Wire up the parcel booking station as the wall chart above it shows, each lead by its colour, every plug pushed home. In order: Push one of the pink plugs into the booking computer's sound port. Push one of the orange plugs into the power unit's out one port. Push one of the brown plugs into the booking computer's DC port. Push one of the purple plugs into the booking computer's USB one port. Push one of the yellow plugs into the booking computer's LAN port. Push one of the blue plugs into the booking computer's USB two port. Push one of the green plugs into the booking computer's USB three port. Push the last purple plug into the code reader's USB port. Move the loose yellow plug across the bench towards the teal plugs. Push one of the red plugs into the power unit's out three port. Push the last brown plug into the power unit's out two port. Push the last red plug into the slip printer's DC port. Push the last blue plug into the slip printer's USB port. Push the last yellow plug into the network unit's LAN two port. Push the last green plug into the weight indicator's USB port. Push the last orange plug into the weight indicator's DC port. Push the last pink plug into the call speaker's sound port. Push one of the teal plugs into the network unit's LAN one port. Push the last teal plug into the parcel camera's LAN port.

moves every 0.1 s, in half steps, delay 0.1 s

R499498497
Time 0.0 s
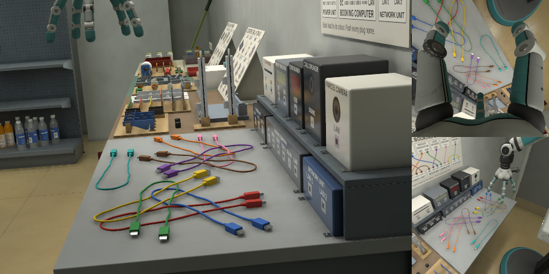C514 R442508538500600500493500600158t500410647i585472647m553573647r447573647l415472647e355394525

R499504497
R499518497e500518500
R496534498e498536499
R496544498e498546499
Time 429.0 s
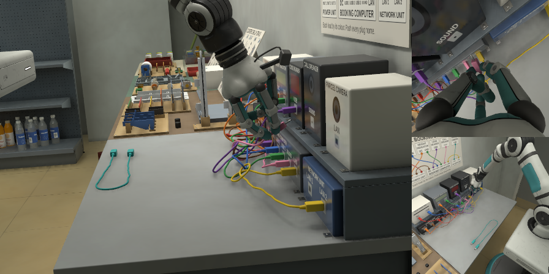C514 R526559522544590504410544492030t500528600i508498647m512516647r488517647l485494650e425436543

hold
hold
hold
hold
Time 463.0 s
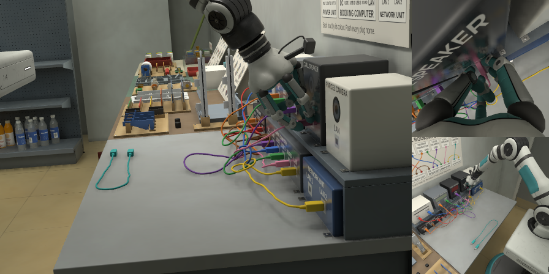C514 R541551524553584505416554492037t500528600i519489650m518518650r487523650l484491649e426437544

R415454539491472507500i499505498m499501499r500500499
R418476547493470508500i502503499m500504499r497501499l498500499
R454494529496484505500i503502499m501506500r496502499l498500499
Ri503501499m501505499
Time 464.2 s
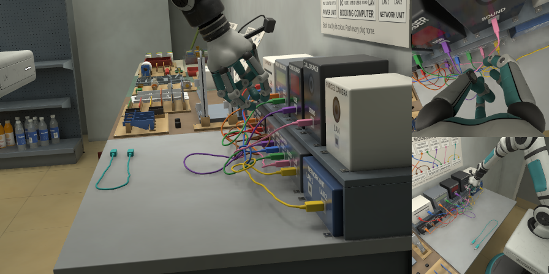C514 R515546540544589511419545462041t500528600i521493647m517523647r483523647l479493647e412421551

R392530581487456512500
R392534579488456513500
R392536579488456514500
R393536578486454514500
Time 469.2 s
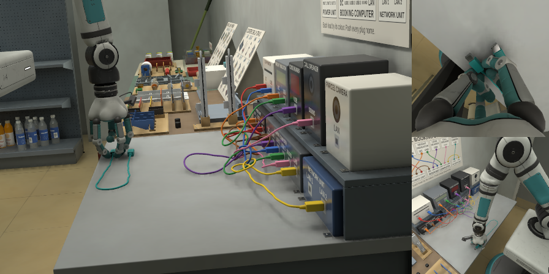C514 R429588609500600501506501400030t500528600i516495647m512516647r488517647l484495647e409426595

Ri495501499l506502499
Ri492502498l507502498
Ri491502497l508502497
Ri490502496m500500501l510503496
Ri488502494l511502494
Ri489501495l512502494
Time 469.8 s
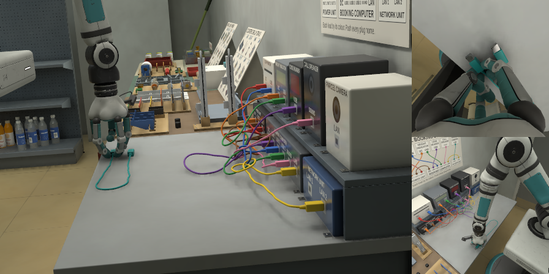C514 R429587610500600501506501400030t500528600i514496648m512517647r488517647l486496648e409426595

R500496496i490500495l511501494
R505474489i490499495l511500494
R512448475500502500500
R531436446501512498500
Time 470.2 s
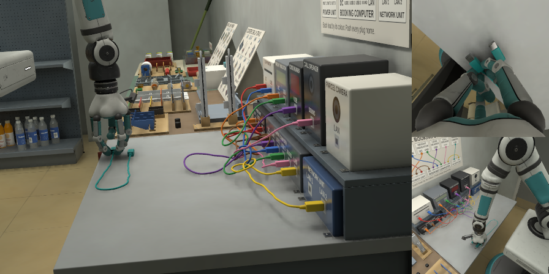C514 R431582607500600501505501400030t500528600i514495649m512517647r488517647l487496648e406422591

R548436418503524497500
R557440402506532496500
R561444397504534495500
R564454396504534495500
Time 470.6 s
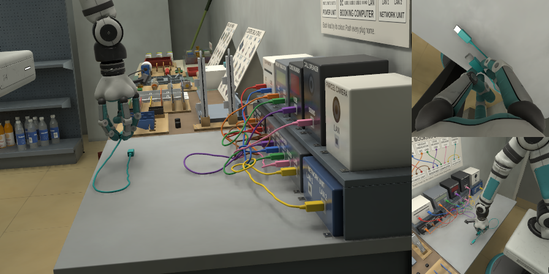C514 R442570589503600505485505401030t500528600i514495648m512517647r488517647l487496648e400414574

R566462395504534495500
R570472392504534495500
R572480391504534495500
R572484391504534495500
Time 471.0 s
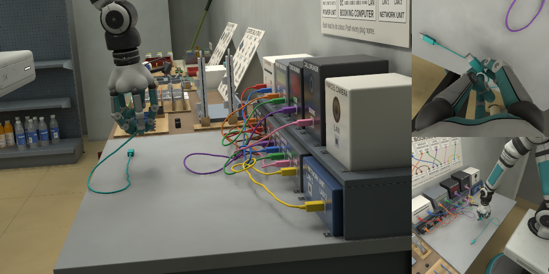C514 R457563567508599508461510409030t500528600i514495649m512517647r488517647l487496648e400413562

R572484391504534495500
R572482391502534494500
R571482393502534494500
R571482393504534495500
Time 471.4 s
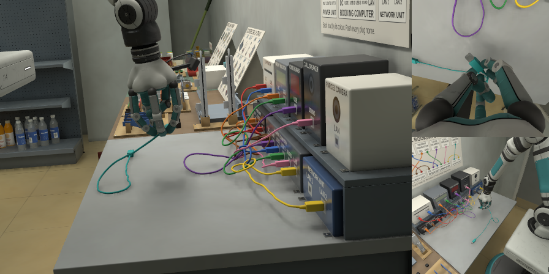C514 R473560544513599508440515421030t500528600i514495649m512517647r488517647l487496648e405417553

R571484393504534495500
R571484393504534495500
R571482395504534495500
R571482395505534493500
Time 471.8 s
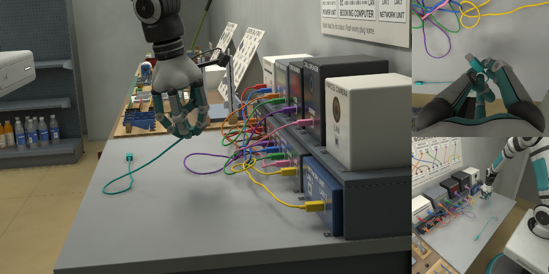C514 R489557521518598508423519440030t500528600i514495649m512517647r488517647l487496648e411423543

R571486395505534493500
R569504399504534495500
R565528403504534495500
R561556413502534494500
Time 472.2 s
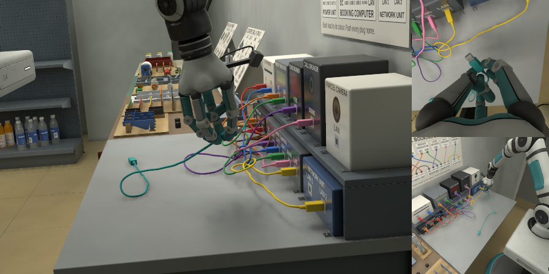C514 R505558500523597507411524462030t500528600i514495649m512517647r488517647l487496648e419434532

R557574424503534493500
R555586455505534493500
R552586489505532493500
R540570523502524494500
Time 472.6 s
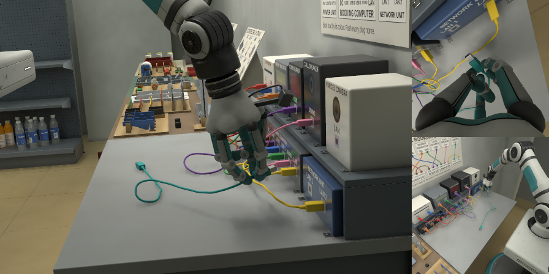C514 R517575489527596505405528485030t500528600i514495649m512517647r488517647l487496648e429452525

R527548541500514496500
R512522533499506497500
R502506516
hold
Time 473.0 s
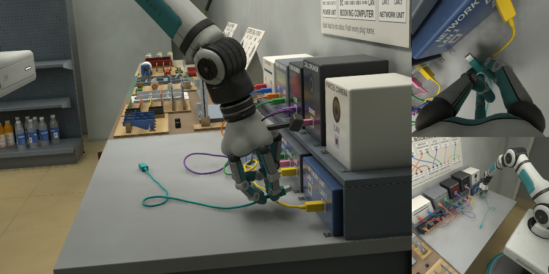C514 R521582494529596503405529492030t500528600i514495649m512517647r488517647l487496648e432456527

hold
hold
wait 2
R498498504
hold
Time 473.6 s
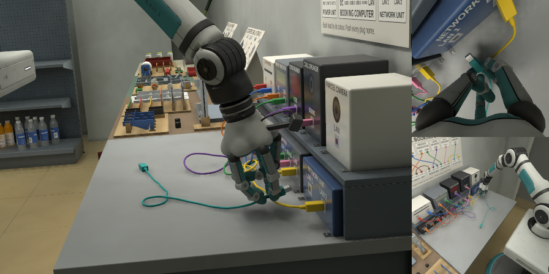C514 R521582495529596503405529492030t500528600i514495649m512517647r488517647l487496648e432456527

hold
hold
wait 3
R518498503500504506500
R535500504498506510500
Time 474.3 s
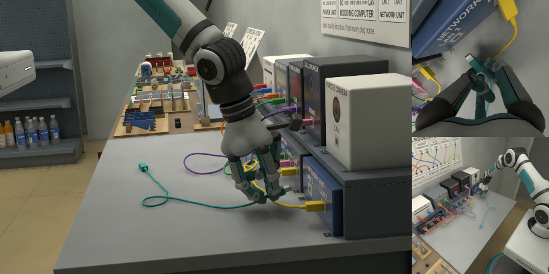C514 R521582495529596503405529492030t500528600i514495649m512517647r488517647l487496648e433458528

R536504506499504508500
R524504503
R511500500
R502498501
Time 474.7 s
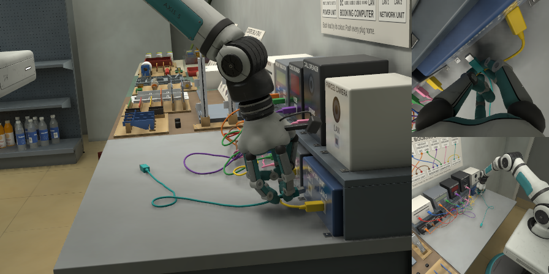C514 R528583496524597502403524494030t500528600i514495649m512517647r488517647l487496648e436464529

hold
hold
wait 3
R502498501
R507496503
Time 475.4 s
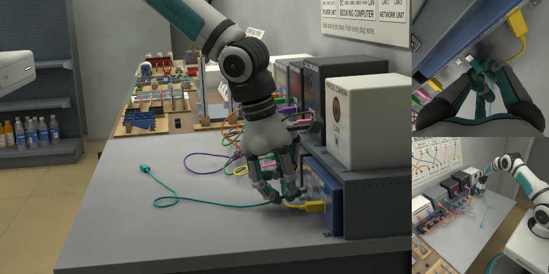C514 R528583496524597502403524494030t500528600i514495649m512517647r488517647l487496648e436464529

R512496503
R512496503
R506496502499500491500
R502492501500498483500
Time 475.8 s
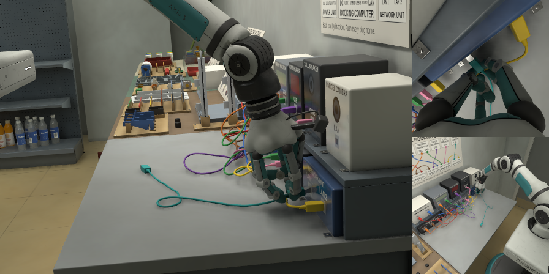C514 R531583496525597502403525494030t500528600i514496648m512517647r488517647l487497648e437465529

R500488500501498477500
R500488500502498475500
R498490499500500483500
hold
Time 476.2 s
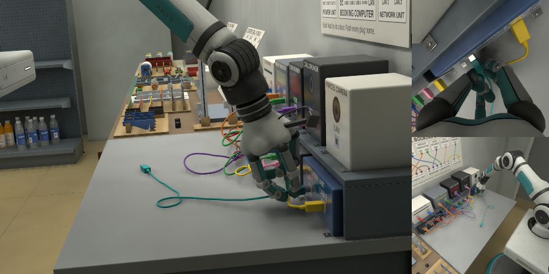C514 R531581496539592503408539493031t500528600i514497648m512517647r488517647l487497647e434459528

hold
hold
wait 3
Ri495499497m497495500r503495500l503498499
Ri494498497l505497498
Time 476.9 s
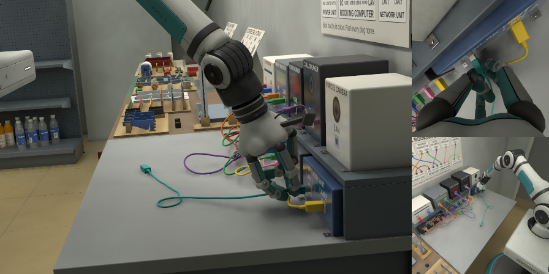C514 R531581496540592503409540494030t500528600i514497648m512517647r488517647l487497647e434459528

Ri493497496m497495499l506496497
Ri491496496m498497499r502497499l509496496
Ri489496495m497496499r503496498l511496495
Ri487497494m496495498r504495497l513497494
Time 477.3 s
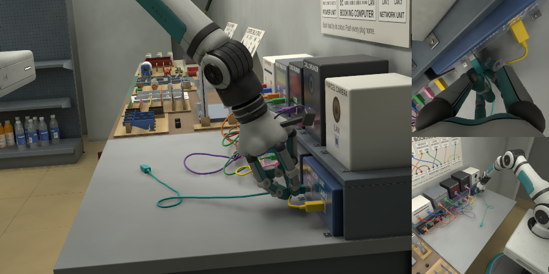C514 R531581496540592503409540494024t500528600i514495647m510513647r490513647l486495647e434459528

hold
hold
Ri497503499m499500499r501500500l503503499
Ri495505498m498500499l504505498
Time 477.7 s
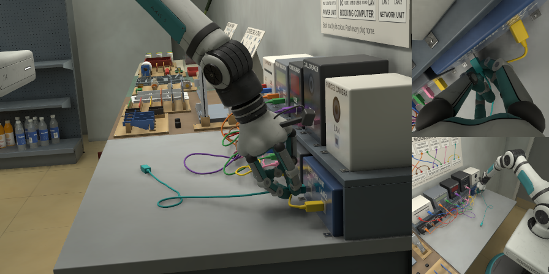C514 R531581496540592503409540494022t500528600i514494648m509512647r491511647l486495648e434459528

Ri493507497m498500498r502500500l507506497
Ri490506495m497498497r503498498l509505495
Ri489504493m496495496r503496497l511503494
R500498500i489501494m496492496r504494496l512501494
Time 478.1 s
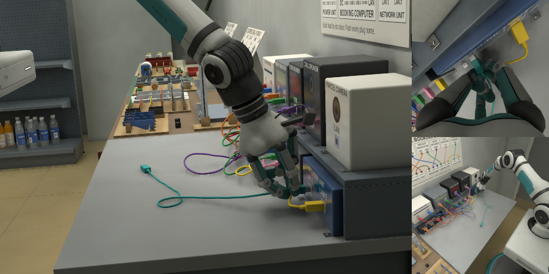C514 R531581496540591503409540494025t500528600i514498648m509514647r491514648l486498648e434459528

R504498502499498497500
R510498502500496496500
R514498502500498494500i498498499m499498500r500497499l502498499
R517496500502500490500i496497498m499496500r501496499l504497498
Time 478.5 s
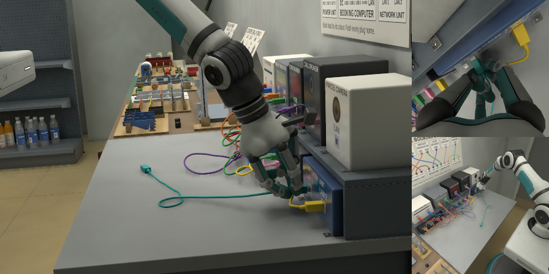C514 R532581496542591504410542492025t500528600i514498648m509514647r491514647l486498648e434460528

R521492502502500486500i493495497m498493499r501493498l506495497
R523492503499500487500i490494496m499490498r502489497l509494496
R521490502499500491500i489494495m499486495r501486495l511494495
Ri487495494m499484494r501485494l513495494
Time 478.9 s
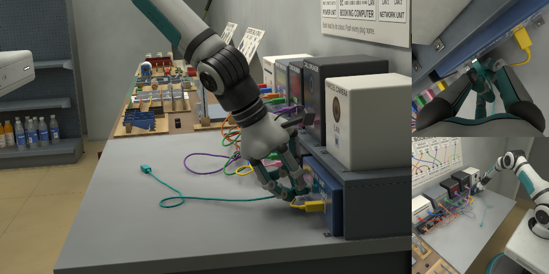C514 R533581496547588505412547493028t500528600i514495647m509517649r491517649l486495647e434460527

hold
hold
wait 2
Ri506498500m503505500r497505500l494498500
hold
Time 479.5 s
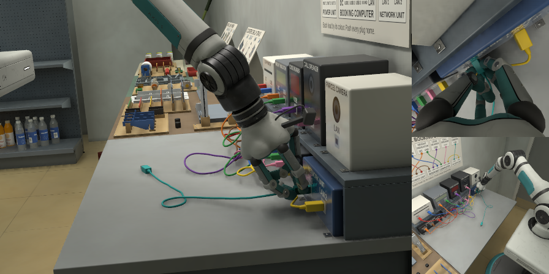C514 R534581496547588505412547493025t500528600i514493648m509515649r491514648l486493648e434460527

Rm504504500r496504500
Ri506498500m508501499r492501499l494498500
Ri504499500m511499499r489499499l496499500
Ri506497501m512500500r489499499l494497501
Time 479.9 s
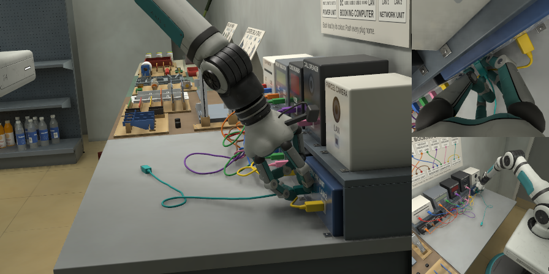C514 R536580497548588504413548493038t500528600i519492647m512524648r486522648l481492647e434460528

hold
Ri502496503m498502502r503503502l498496503
Ri500494502l500495502
Ri498493502l501493502
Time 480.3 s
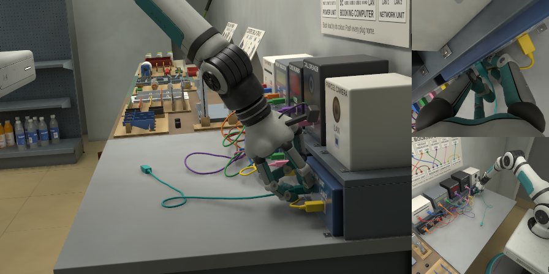C514 R536580497549587505413549493044t500528600i521493647m518525649r480523649l479492647e434460527

Ri500491502r502500500l500491502
Ri501489501l500490501
R502496501i503489501l499489500
R489480500
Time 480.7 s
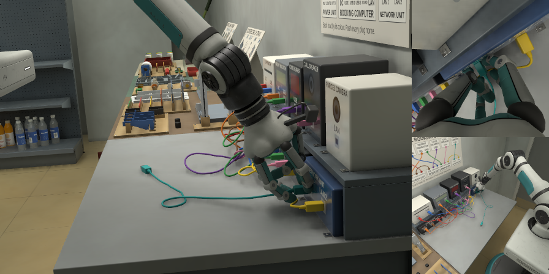C514 R535580496548587505413549493042t500528600i520490648m516525650r483524649l479490648e434460527

R472458500499498497500
R457426504496484500500i501504500l499505500
R446404515491466505500i501510498m501500499r500500499l499510499
R445392529486450507500i501508498m503502499r499501498l499508499
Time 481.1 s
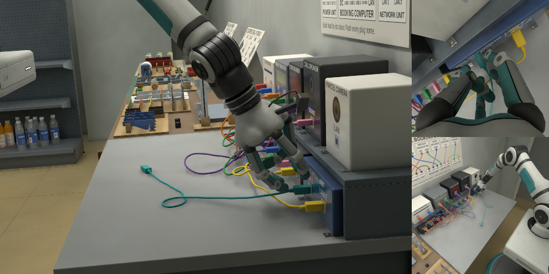C514 R529570497548588506414548485042t500528600i522487649m516525650r483524649l478487648e427446529

R453412535486454507500m504503499r498502499l499503499
R474454522493474506500i501501500m503502499r498502499
Rm501501498
Rm500500498r499501499
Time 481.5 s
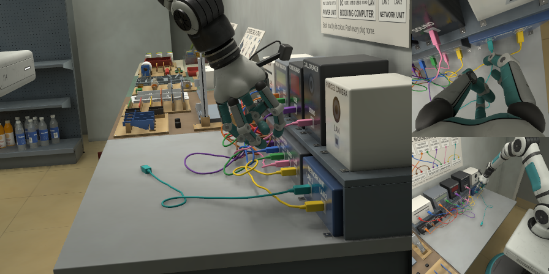C514 R521556502542590511419543460046t500528600i523492647m519527648r482526647l477492647e422438532

hold
hold
R493488506497494501500
R483476515495484502500i500500499
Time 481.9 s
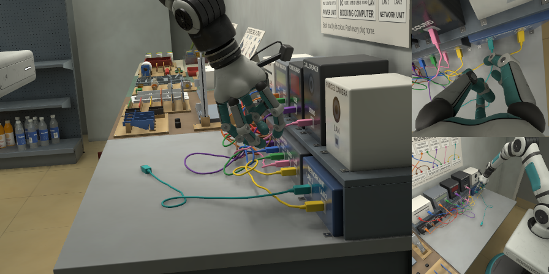C514 R521556502542590511419543460046t500528600i523492647m519526647r481526647l477492647e422437532

R461458538490466504500
R437452561486448507500
R419480577483438510500
R412518583483436510500
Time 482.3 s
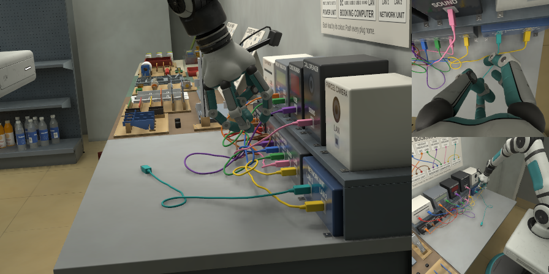C514 R511548511535593515433535435046t500528600i523492646m519526647r481526647l477492647e415428538

R411540587483436510500
R413542586482436512500
R412542585482436512500
R412542585485436511500
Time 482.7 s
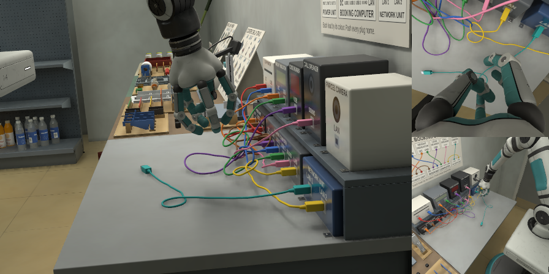C514 R492556529520597515468520407046t500528600i523492646m519526647r481526647l477492647e412423545

R411542587485436511500
R412542585483436510500
R414542584483438510500
R419542577485442511500
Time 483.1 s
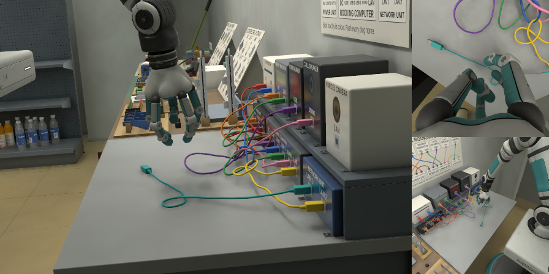C514 R473566547507599508514507401046t500528600i523492646m519526647r481526647l477492647e411420554

R437542561487452510500
R455540542491464507500
R477524521495480502500
hold
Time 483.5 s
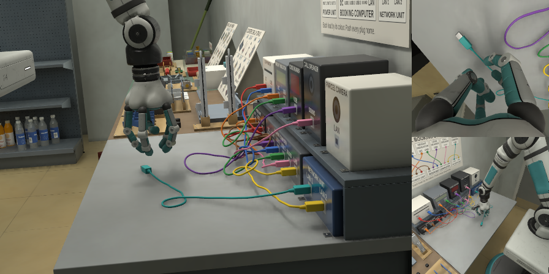C514 R461575559500600500545500410046t500528600i523492646m519526647r481526647l477492647e414422561

R498498499
hold
hold
hold
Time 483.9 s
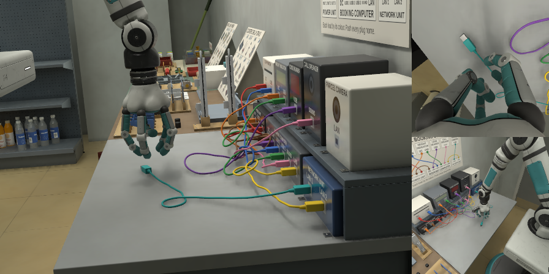C514 R461575559500600500545500411046t500528600i523492646m519526647r481526647l477492647e413422561

hold
hold
R497500497
R498500495
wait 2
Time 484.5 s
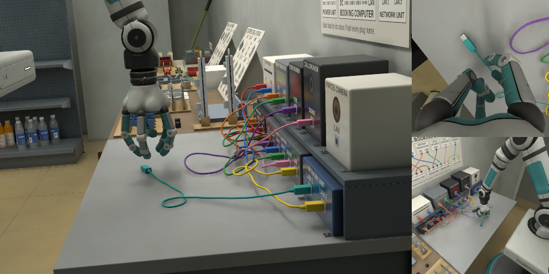C514 R461575559500600500545500411046t500528600i523492646m519526647r481526647l477492647e414422561

hold
Rm497495501r503495501
R498498499
Rm497495501r503495501
Rm496494499r504494499
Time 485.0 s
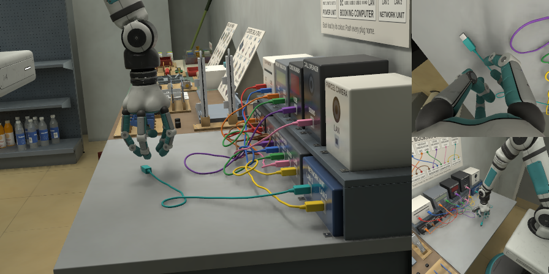C514 R461575559500600500545500411040t500528600i523492646m517523648r483523648l477492647e414422561

Rm495494499r504494499
hold
hold
hold
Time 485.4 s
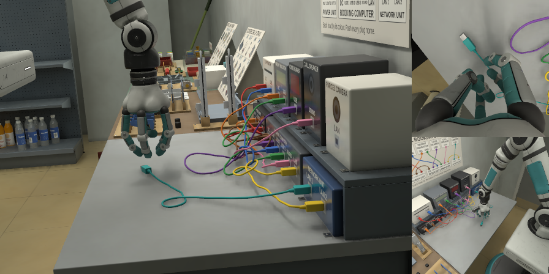C514 R461575559500600500545500411030t500528600i523492646m512517647r488517647l477492647e414422561

hold
R487522523
R476544544
R478552539501500503500
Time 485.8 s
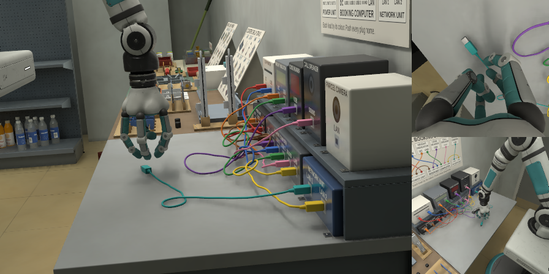C514 R458580564500600500545500411030t500528600i523492646m512516647r488516647l477492647e416424563

R489544517
R497532503
R498520499501500498500
R498510499
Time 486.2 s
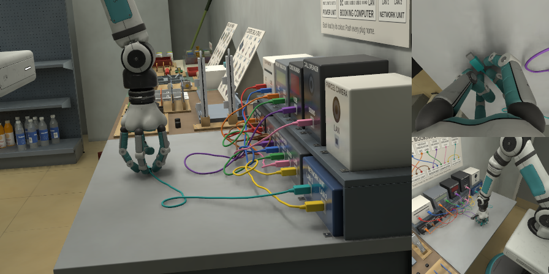C514 R457587566499600501545501411030t500528600i523492646m512516647r488516647l477492647e422429565

hold
hold
Rl499500499
Rr501500500
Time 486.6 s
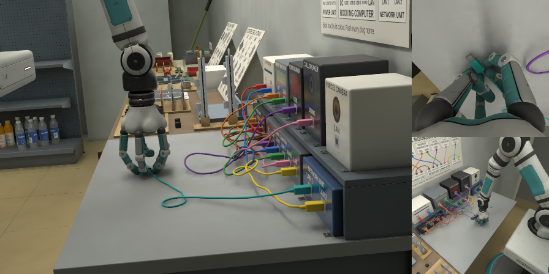C514 R457588566499600501545501411029t500528600i523492646m512516647r488516647l477492646e422429565

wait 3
Ri494502500m501500500l506502500
Rm501501500
Rr500501499
Ri494502500r499501500l506502500
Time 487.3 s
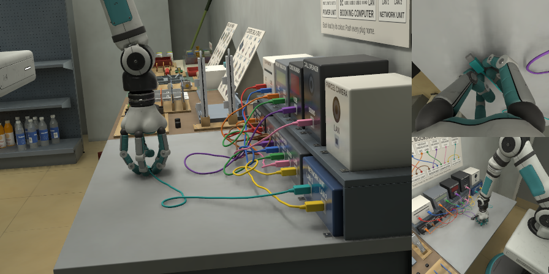C514 R457588566499600501545501411030t500528600i518494646m512517647r489516646l482494646e422429565

Ri494502500l506502500
Ri494502500m500500501l506502500
Ri494502499m499500500l506502499
Ri494502499r500499500l506502499
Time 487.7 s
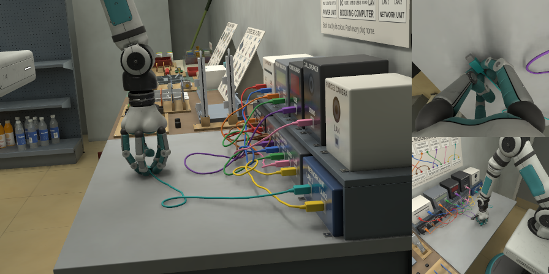C514 R457588566500600501545501411031t500528600i514496648m512517647r488517646l485496648e422429565

Rl506501499
Ri492502498l507501499
Ri491502496l509501497
Ri490502494l511501495
R500498496500502500500i492501495l510501495
R503474488500504500500i492500496l508500496
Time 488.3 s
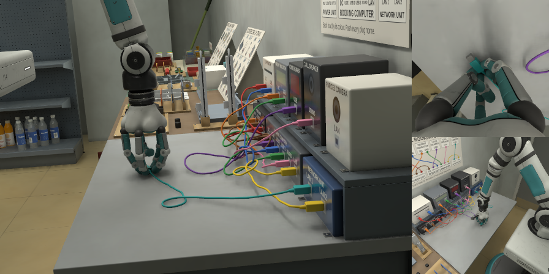C514 R457587566499600501545501411030t500528600i514496648m512517647r488516646l487496649e422429564

R508444475501510498500
R521422448504530495500
R534416421509550495500
R543416405510560496500
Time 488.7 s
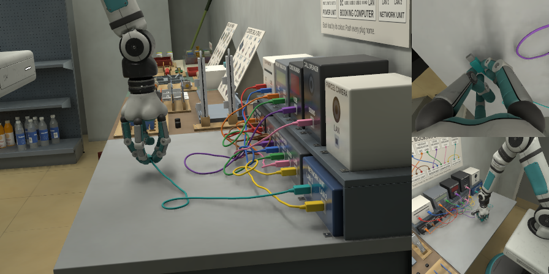C514 R461575559502600503531502405030t500528600i514496648m512517647r488516646l487496649e412421558

R547422400510562496500
R558440398509562495500
R569458399509564495500
R580474399509564495500
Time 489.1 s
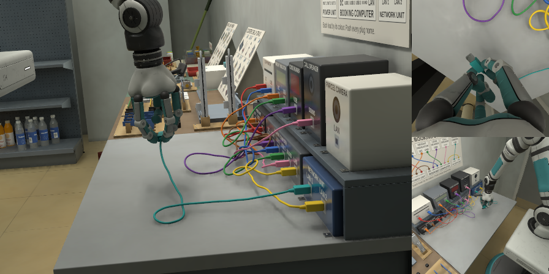C514 R473561538508599508485509402030t500528600i514496648m511517647r488516646l487496649e408419548

R584482398509562495500
R584484398509562495500
R584484400509562495500
R584484400509562493500
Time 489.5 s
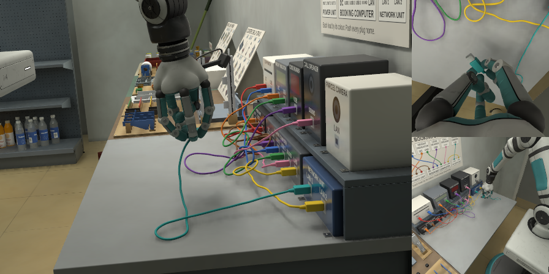C514 R491557516515598510443517420030t500528600i514496648m511517647r488516646l487496649e414427538

R585484401507562492500
R585484401507562492500
R585486403507562494500
R587490408509562495500
